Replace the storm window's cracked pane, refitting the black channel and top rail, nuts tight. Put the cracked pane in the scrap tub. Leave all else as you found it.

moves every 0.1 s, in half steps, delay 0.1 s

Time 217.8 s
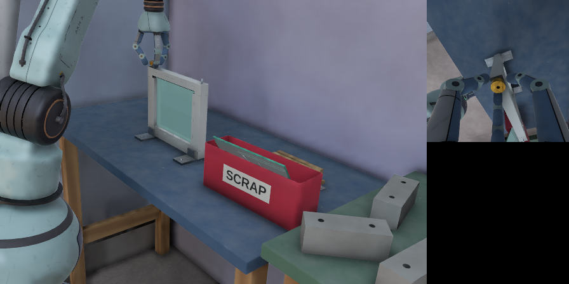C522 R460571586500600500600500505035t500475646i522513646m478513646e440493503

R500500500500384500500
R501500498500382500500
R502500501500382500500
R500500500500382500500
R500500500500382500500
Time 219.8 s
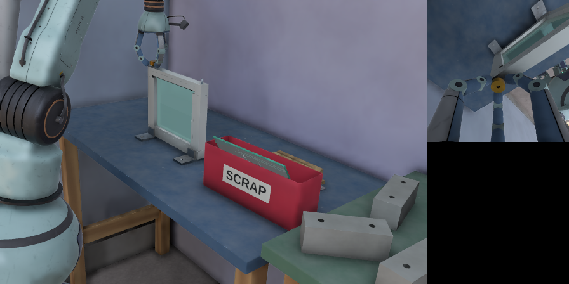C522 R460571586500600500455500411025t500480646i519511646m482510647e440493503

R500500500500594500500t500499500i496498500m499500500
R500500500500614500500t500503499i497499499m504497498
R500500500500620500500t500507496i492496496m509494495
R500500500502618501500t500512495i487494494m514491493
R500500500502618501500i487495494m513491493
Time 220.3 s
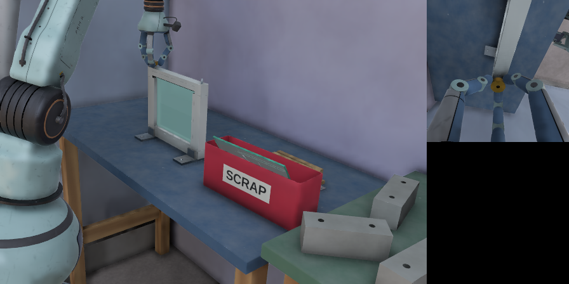C522 R460571586500600500402500482021t500481646i517509646m485510646e440493503

R500500500500616500500i487495494
R500500500499620502500
R500500500499618502500m511490494
R499500502500618500500
R499500502500616500500
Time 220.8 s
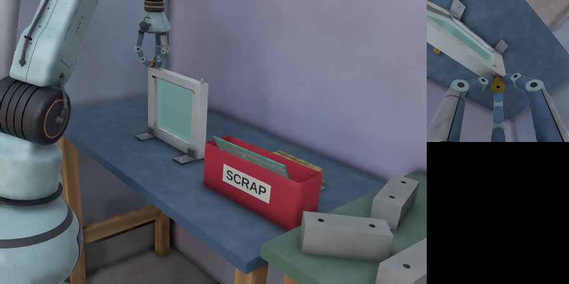C522 R461571586500600500441501581020t500482646i517508646m485510646e440493503

R500500500502618501500
R500500500502620501500
R499500502500618500500
R499500502499616502500
R500500500502616501500
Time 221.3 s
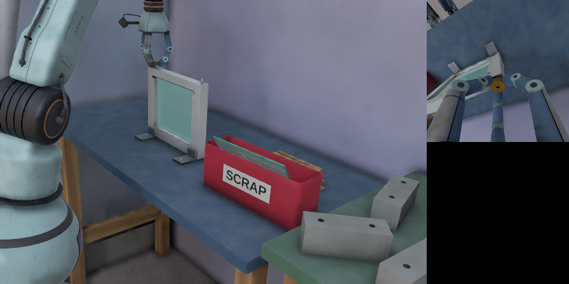C522 R460571586501600500547500588020t500482646i516508646m484509646e440493503

R500500500502616501500
R500500500502616501500
R499500502500616500500
R499500502500616500500
R500500500502618501500
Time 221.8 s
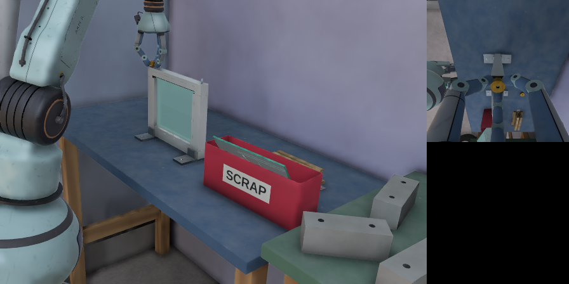C522 R460571586501600500600499498020t500482646i516509646m484509646e440493503

R500500500502620501500
R500500500499616502500
R500500500499616502500
R500500500500618500500
R500500500500608500500
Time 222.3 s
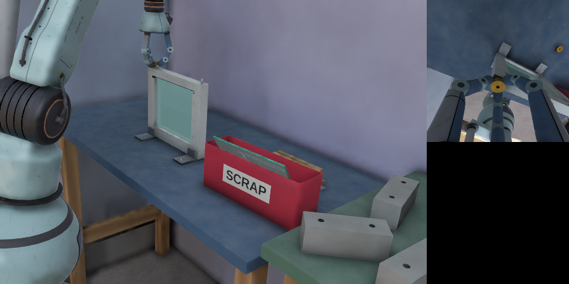C522 R460571586500600500541500409020t500482646i516509646m484509646e440493503

R500500500500570500500
hold
Rt500508496i491497495m510492494
Rt500507497i493498496m508493495
Rt500505498i494498498m506495497
R499498502t500502499i498499499m502498499
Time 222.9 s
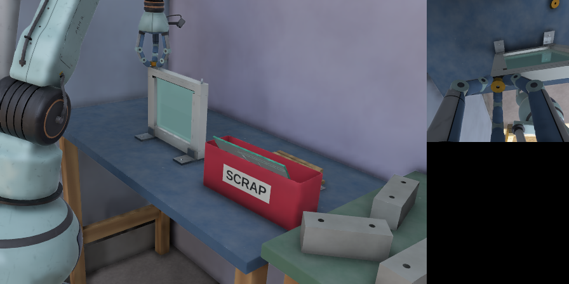C522 R460571586500600500501500400021t500482646i517509646m484509646e440493503

R499498502500488500500t500499500i501500500m499500500
R500498500500446500500t500497500i502501500m497501500
R500498500501406498500t500495500i504502500m496502500
R500500500501386498500t500494500i505502500m495503500
R500500500500382500500t500496500i503502500
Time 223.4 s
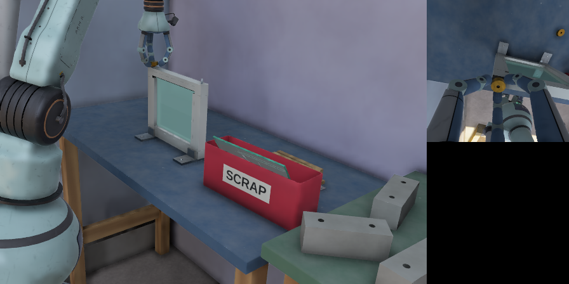C522 R460571586501600500558500418030t500477646i520511646m480511647e440493503

R500500500500382500500m498502500
R500500500500382500500
R500500500500384500500
R500500500501384498500
R500500500501384498500
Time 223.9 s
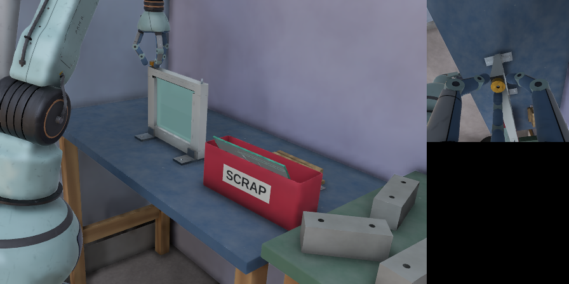C522 R460571586500600500599500515034t500475646i522513646m478513647e440493503

R500500500498380499500
R500500500498384499500
R500500500500382500500
R500500500500380500500
R500500500500384500500
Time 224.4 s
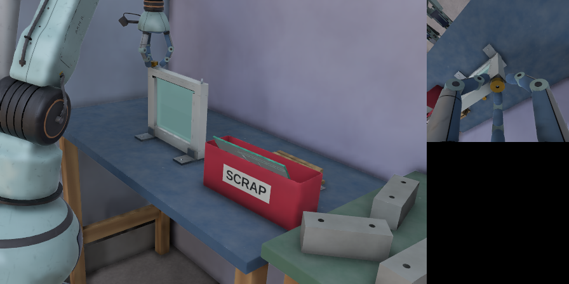C522 R460571586500600500528500596034t500475646i522513646m478513647e440493503

R500500500500384500500
R500500500501382498500
R500500500501382498500
R500500500498384499500
R500500500498384499500
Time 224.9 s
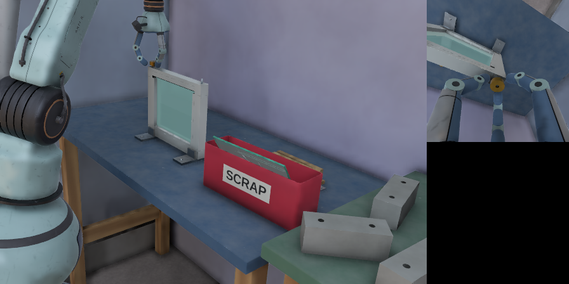C522 R460571586500600500426500568034t500475646i522513646m478513647e440493503

R500500500501382498500
R500500500501384498500
R500500500500382500500
R500500500498384499500
R500500500501382498500t500504500i497498500m504497500
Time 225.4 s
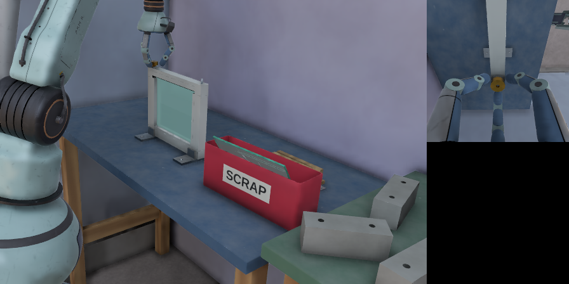C522 R460571586500600500407500463034t500475646i522513646m478513647e440493503

R500500500500382500500
R500500500500392500500t500504500m504497500
R500500500500436500500t500504500i497498500m505497500
R500500500500488500500t500504500i497498500m505498500
R500500500500546500500t500504500i497498500m505497500
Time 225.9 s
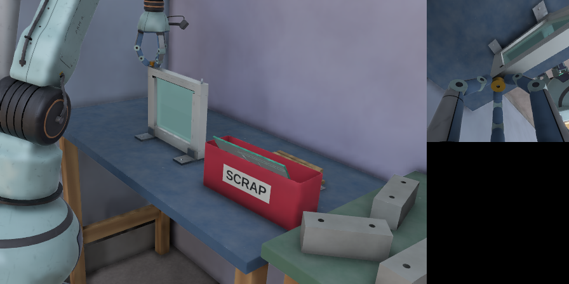C522 R460571586500600500454500411024t500480647i518510646m483510647e440493503

R500500500500590500500t500501500i499500500m502499499
R500500500500608500500t500504498i494498497m506495496
R500500500500608500500t500508496i489495495m511492494
R500500500500610500500t500511495i486494493m513491492
R500500500500610500500
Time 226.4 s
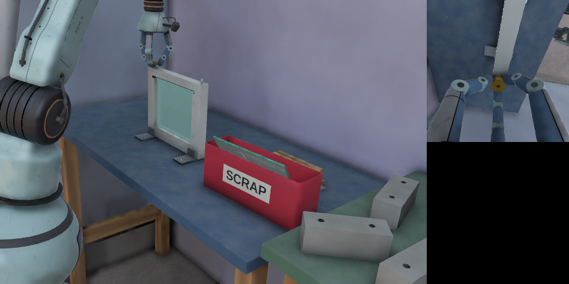C522 R460571587501600500401501486021t500482646i517509646m485509646e440493503

R500500500500608500500
R500500500499608502500
R500500500500610503500
R498500499502610501500
R498498499500610500500
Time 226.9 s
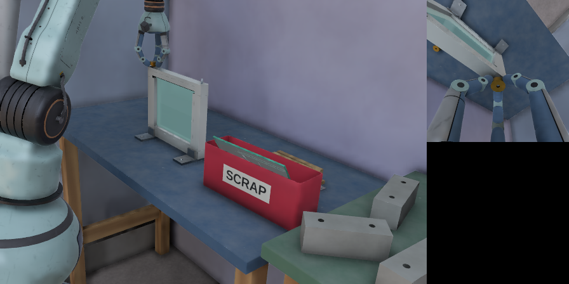C522 R461571586500600500437500578020t500482646i517509646m485509646e440493503

R498500499500610500500
R499500502500608500500
R499498502500612503500
R499500502502610501500
R499500502500608500500
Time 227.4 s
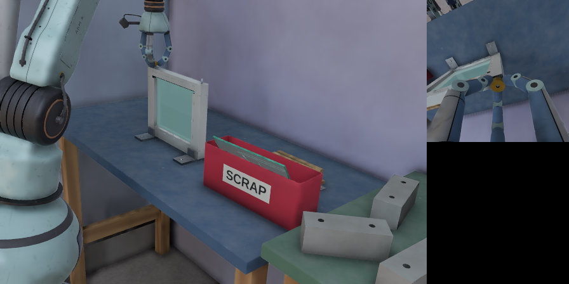C522 R461571586501600500536500593020t500481646i516509645m485508646e440493503

R499498502500608500500
R499500502502612501500
R499500502502612501500
R499498502502610501500
R499500502500610500500
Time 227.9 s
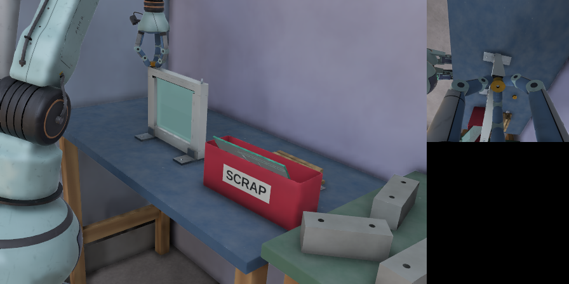C522 R460571586500600500599500516020t500482646i516509645m484509646e440493503

R499500502500610500500
R500498503502608501500
R500498503502608501500
R499500502500610500500
R499500502500610500500t500510495i489493495m513491493
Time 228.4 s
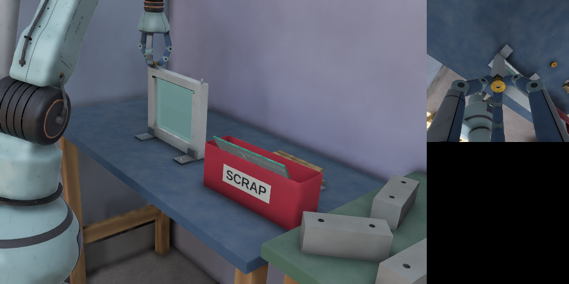C522 R460571586500600500564500423020t500482646i516510646m484509646e440493503

R502500501500612500500
R502498501500602500500
R500500500500562500500
R500500500500522500500
hold
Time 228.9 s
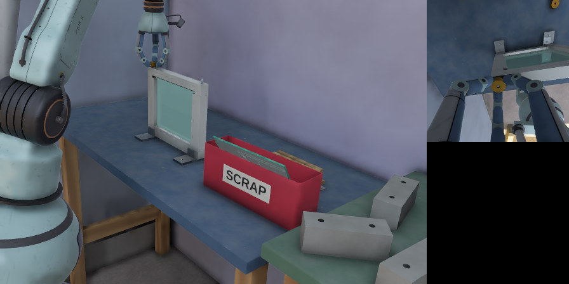C522 R460571586500600500499500400020t500482646i517509646m485509646e440493503

hold
R502498501500496500500t500507497i491495496m510493495
R502498501500488500500t500502499i497498499m503498499
R502498501500448500500t500499500i501500500m499500500
R502498501501404498500t500497500i503501500m498502500
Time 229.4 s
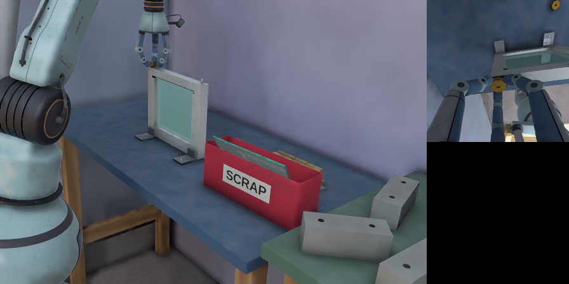C522 R460571586500600500517499401022t500481646i517511646m483509647e440493503

R500500500501386498500t500495500i505502500m497503500
R500500500500384500500m498503499
R501500498500382500500i502501500
R501500498500382500500i501500500m498501500
R500500500500384500500t500499500
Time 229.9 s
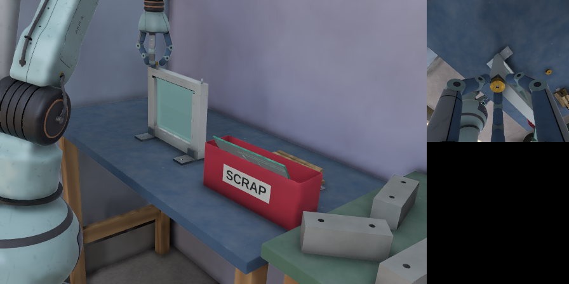C522 R461571586500600500596500472031t500476646i521512646m480512646e440493503

R500500500500384500500t500499500i501500500
R500500500498382499500
R500500500500384497500t500499500
R499500502500384500500
R500500500500384500500
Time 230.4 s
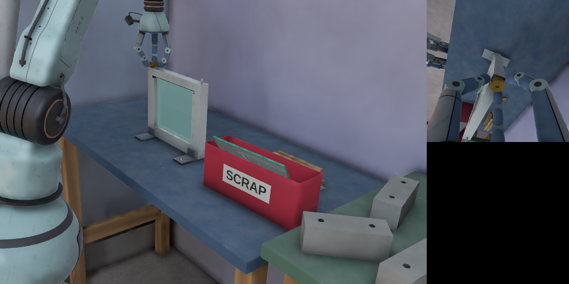C522 R460571586500600500568500573033t500475646i522512646m479512647e440493503

R500500500500382500500
R500500500500382500500
R500500500500382500500
R500500500500384497500
R500500500500380497500
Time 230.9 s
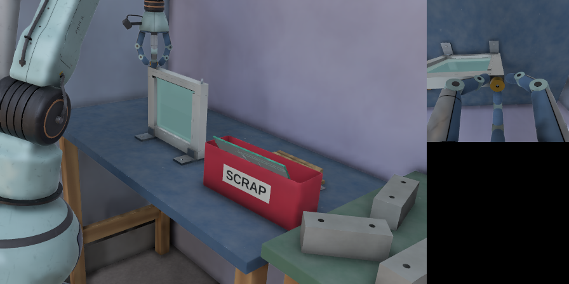C522 R461571586501600500464500593033t500475646i522512646m479512647e440493503

R500500500500384500500
R500500500500384500500
R500500500500382500500
R500500500498382499500
R500500500500382497500
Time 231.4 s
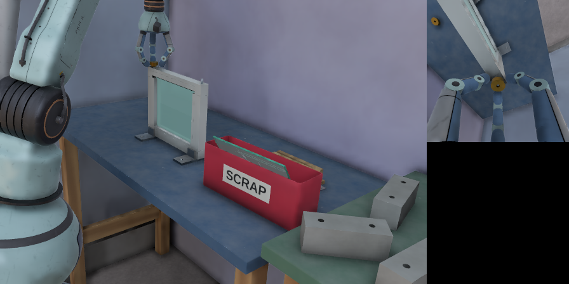C522 R461571586500600500400500509033t500475646i522512646m479512647e440493503

R500500500501382498500
R500500500500382500500t500504500i496498500m505497500
R500500500500384500500
R500500500500390500500t500504500i496498500
R500500500500432500500t500504500i496498500m505497499
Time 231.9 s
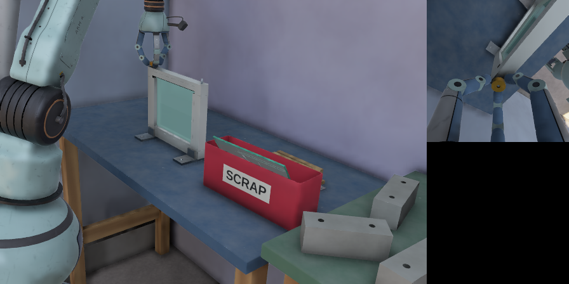C522 R460571586500600500447500415026t500479646i519511646m482510647e440493503

R500500500500488500500t500504500i496498500m501500499
R500500500500548500500t500504501i500499500
R500500500500594500500t500499500i498499499m503500499
R500500500500614500500t500504498i493497497m508496497
R500500500500618500500t500508496i486494494m512492495
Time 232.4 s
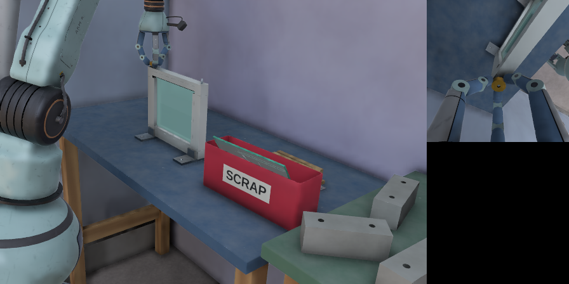C522 R461571586500600500413500451023t500481647i519509647m484510646e440493503

R500500500500618500500t500511495i484494493m514490493
R500500500500618500500
R500500500502618501500
R500500500502616501500m512491493
R500500500499620502500i484496493
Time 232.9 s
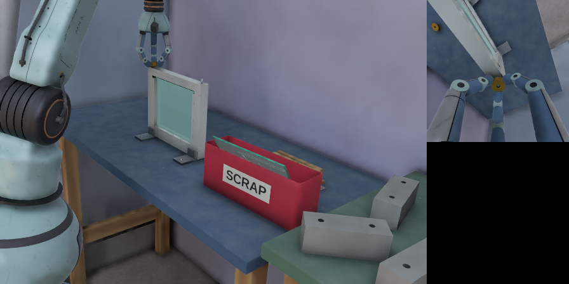C522 R461571586501600500418500557020t500482646i517508646m485509646e440493503

R499500502499618502500m512490493
R499500502500618500500
R500500500502618501500
R500500500502616501500
R502500501500618500500
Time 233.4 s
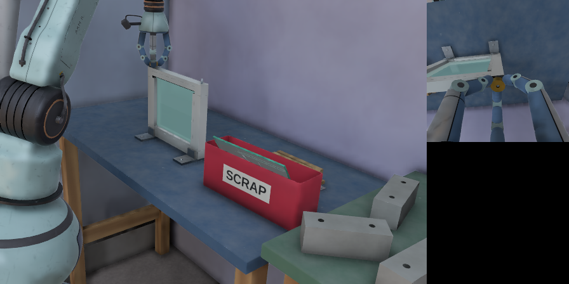C522 R460571586500600500516500599020t500482646i516509646m484508646e440493503

R500500503499616502500
R499500502502616501500
R500500500502620501500
R500500500500618500500i487496494m514492493
R502500501500618500500
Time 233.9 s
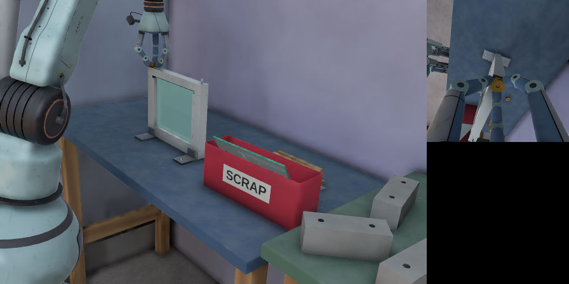C522 R460571586501600500596500529020t500482646i516509646m483507647e440493503

R502500501502616501500
R500500500502620501500
R500500500500618500500
R500500500500618500500
R500500500502618501500
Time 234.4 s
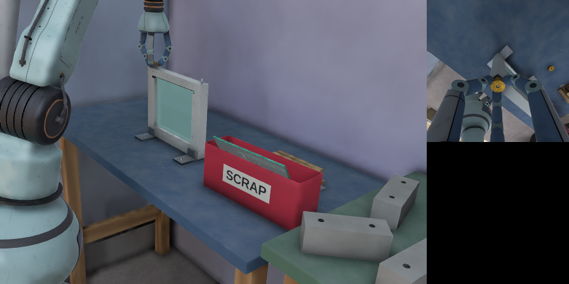C522 R460571586501600500568499427020t500482646i516509646m483507647e440493503

R500500500502618501500
R500500500499610502500
R500500500499568502500
R500500500500524500500
hold
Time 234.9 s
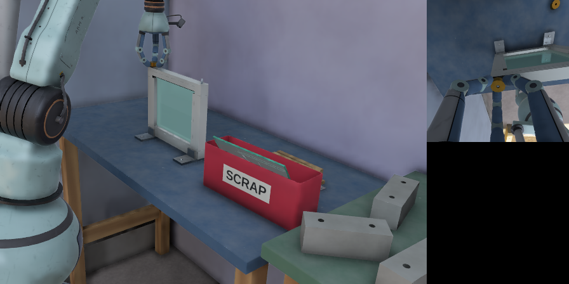C522 R460571586500600500500500400020t500482646i516509646m483508647e440493503

hold
R499500502500498500500t500508497i490496496m510494495
R499498502500488500500t500503499i497498499m504498499
R500498500500448500500t500499500i501500500m499500500
R500500500501404498500t500497500i502501500m497501500
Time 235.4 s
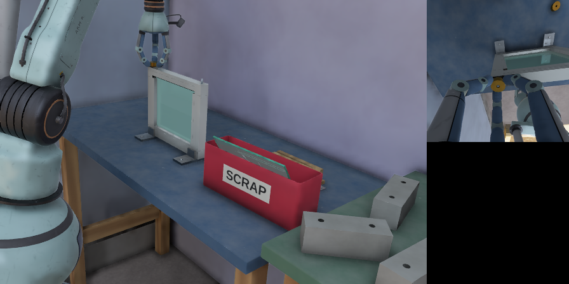C522 R460571586500600500517500402023t500481646i517510647m482508647e440493503

R500500500501386498500t500495499i504502499m496502499
R500500500500384500500t500494499i505502499m496505499
R500500500498382499500t500496501i504502500
R500500500498380499500t500498501m499503500
R500500500500384500500
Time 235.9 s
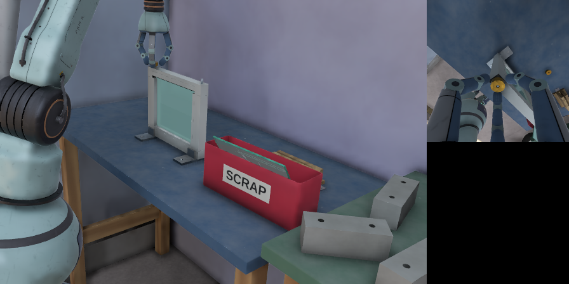C522 R460571586501600500596499472034t500475647i522513646m478512646e440493503

R500500500500384500500
R500500500500384500500
R500500500500384500500
R500500500500382500500
R500500500500384500500
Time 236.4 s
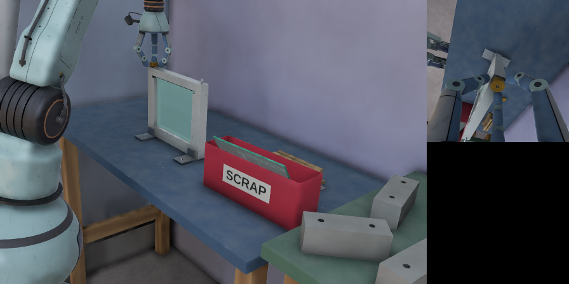C522 R460571586500600500567500574034t500475647i522513647m478513646e440493503

R500500500500382500500
R500500500501384498500
R500500500501382498500
R500500500498384499500
R500500500498382499500
